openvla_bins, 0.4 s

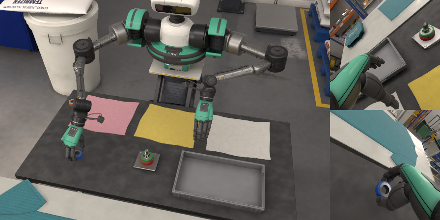R -382 192 1458, -2 74 67, -41 60 -68, 40, tips 16 19 124, 24 73 125, 6 75 125, -10 41 57, -22 41 52. L 150 84 1488, -1 75 67, 24 -65 73, 96, tips 15 12 123, 21 -106 124, 4 -106 125, -13 -107 122, -28 -104 102. Base. Camera 1193, 1 -74 -67

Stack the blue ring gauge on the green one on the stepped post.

196 116 122 127 117 118 67 128 128 128 128 128 128 128 128 128 128 129 127 128 129 128 128 128 128 128 128 128 255 128 128 128 128 128 128 128 128 128 128 128 128 128 128 128 128 128 128
